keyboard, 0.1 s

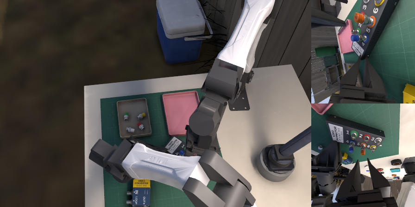R 101 806 381, -22 86 -45, 97 14 -20, 23. L 22 865 415, 36 63 69, -29 77 -56, 13. Camera 1719, 0 83 56, 100 0 0

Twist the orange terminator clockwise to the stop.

R> a1 f8 k1 e1 l2 L> x1
